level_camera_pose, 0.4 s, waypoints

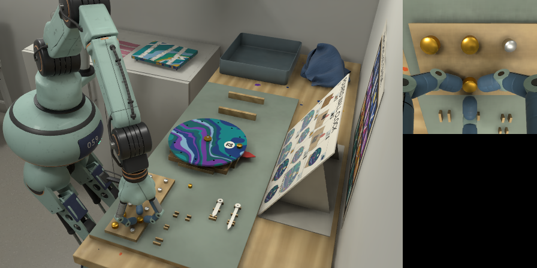R -144 804 751, 1 100 0, 77 0 64, 22, tips 0 -19 132, 16 9 133, -16 9 133. Base. Camera 836, 1 58 82, 100 -2 0
R464701438501600500577500564022t500500500i500500500m500500500 B500500500

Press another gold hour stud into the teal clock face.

R464702438501600500577500564021t500500499m501499500
